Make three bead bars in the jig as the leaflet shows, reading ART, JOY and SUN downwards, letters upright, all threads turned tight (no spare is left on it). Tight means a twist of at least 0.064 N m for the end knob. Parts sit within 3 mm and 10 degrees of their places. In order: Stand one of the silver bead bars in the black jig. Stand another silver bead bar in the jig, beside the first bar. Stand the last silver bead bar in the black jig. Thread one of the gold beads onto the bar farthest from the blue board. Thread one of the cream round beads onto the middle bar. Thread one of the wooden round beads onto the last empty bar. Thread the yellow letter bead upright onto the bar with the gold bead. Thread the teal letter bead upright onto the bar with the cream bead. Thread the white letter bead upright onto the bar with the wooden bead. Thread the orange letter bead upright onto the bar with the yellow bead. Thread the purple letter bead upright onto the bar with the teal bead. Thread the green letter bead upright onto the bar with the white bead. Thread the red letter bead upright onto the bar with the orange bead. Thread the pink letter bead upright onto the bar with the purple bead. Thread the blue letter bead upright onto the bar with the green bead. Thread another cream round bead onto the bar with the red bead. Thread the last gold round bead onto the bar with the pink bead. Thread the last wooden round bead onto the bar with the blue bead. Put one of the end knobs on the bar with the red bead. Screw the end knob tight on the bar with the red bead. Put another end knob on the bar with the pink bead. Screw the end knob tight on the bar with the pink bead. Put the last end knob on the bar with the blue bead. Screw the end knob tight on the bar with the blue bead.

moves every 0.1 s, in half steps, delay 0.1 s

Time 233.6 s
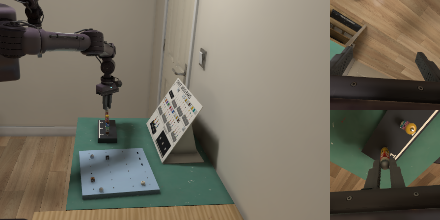C521 R444668666500600500432500427014e437573597 L343618711500600499439500579110e273528692

R500498496500510500500
hold
hold
R499498498500500500510
hold
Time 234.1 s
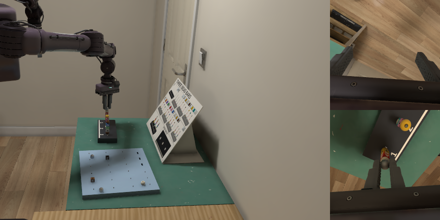C521 R444668666500600500426500433014e437574597 L343618711500600499439500579110e273528692

hold
hold
R500498496
hold
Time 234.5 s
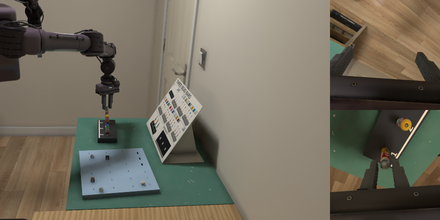C521 R444668667500600500426500433024e436574597 L343618711500600499439500579110e273528692

R500486496
R498464497e499470503
R497452483e511452491
R494458459e522454467
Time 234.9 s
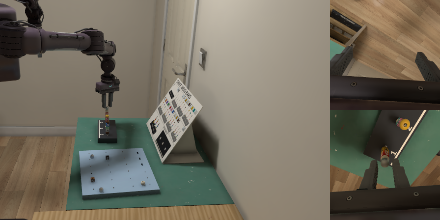C521 R444665667500600500426500433024e437571597 L343618711500600499439500579110e273528692

R487478430e538468441
R484500402e543488421
R484516383500498500500e543498407
R484520380
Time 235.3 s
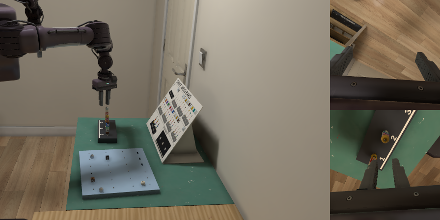C521 R442660653500600500426500433024e445563583 L343618711500600499439501579110e273528692

R485522382498498501500
R490524381498498501500
R495526383
R499530381500498500500
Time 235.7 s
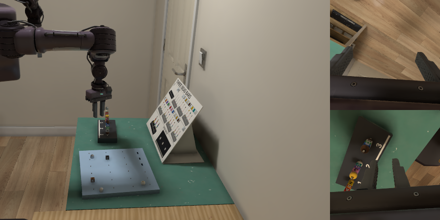C521 R440665626501600500427501432024e453564561 L343618711500600499439501579110e273528692

R501532381
R501532381499498503500
R505532386
R505530395500498500500
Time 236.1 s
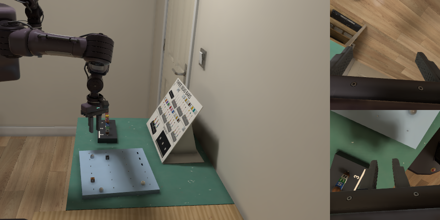C521 R440672600500600500428500431024e452567536 L343618711500600499439501579110e273528692

R503532411
R503538432
R502536458
R502530480e494520490
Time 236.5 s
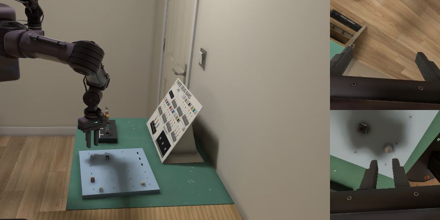C521 R442680581500600500428500430024e446570519 L343618711500600499439500579110e274528692

R500518493e497518495
hold
R499500498
hold
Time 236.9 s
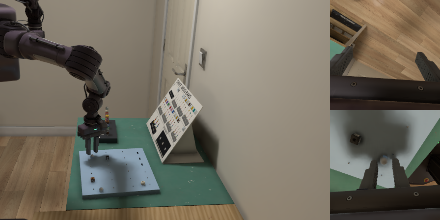C521 R442684578500600500428500430024e445573517 L343618711500600499439500579110e274528692

hold
hold
R498498501
R499498503
hold
